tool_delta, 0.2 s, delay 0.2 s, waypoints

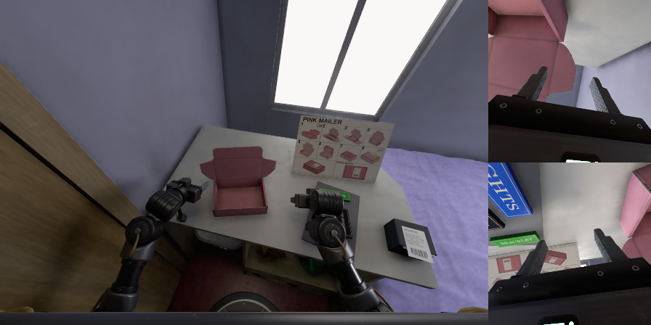R 241 658 373, 2 85 52, -100 -1 5, 80. L -189 610 427, 22 56 80, -96 0 27, 72. Base. Head 0 49. Camera 779, 0 75 66, 100 0 0

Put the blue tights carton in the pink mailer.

R513468492504503505500 L500500499499499499500 B500500500 E501500
